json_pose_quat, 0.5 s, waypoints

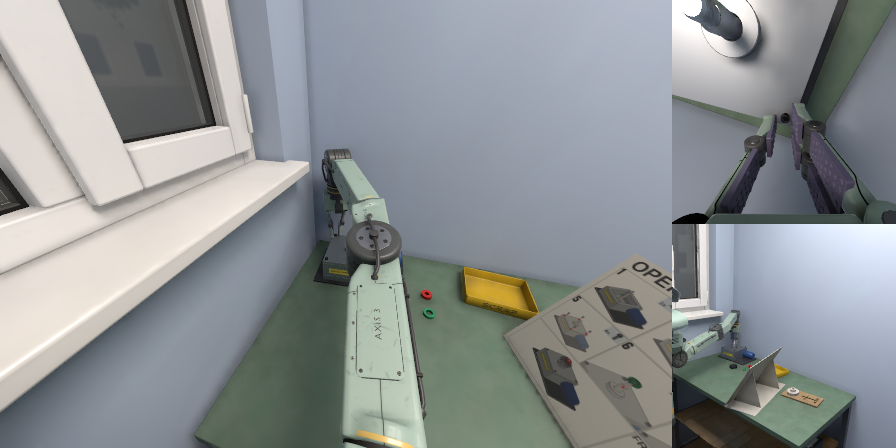R 891 231 100, 1 2 -100, -38 93 2, 16. Base. Camera 242 27 535, 82 26 -51, 30 -95 0
{"arm": {"position": [0.891, 0.231, 0.100], "rotation": [0.006, -0.193, 0.981, 0.010], "gripper": 0.016}, "base": [0.000, 0.000, 0.000]}

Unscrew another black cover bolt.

{"arm": {"position": [0.891, 0.225, 0.100], "rotation": [0.000, 0.283, 0.959, 0.013]}}
